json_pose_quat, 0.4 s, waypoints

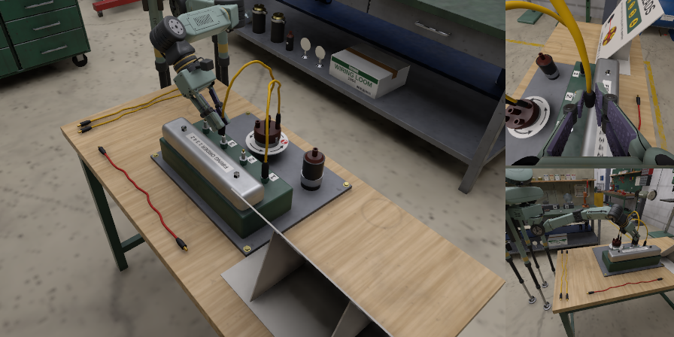R 992 39 235, 57 43 -70, 63 -77 4, 18. Base. Camera 1867 -32 864, -73 13 -67, 17 99 1
{"arm": {"position": [0.992, 0.039, 0.235], "rotation": [0.114, -0.865, -0.316, -0.373], "gripper": 0.018}, "base": [0.000, 0.000, 0.000]}

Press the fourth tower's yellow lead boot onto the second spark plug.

{"arm": {"position": [1.000, 0.088, 0.213], "rotation": [0.120, -0.872, -0.268, -0.391], "gripper": 0.000}}
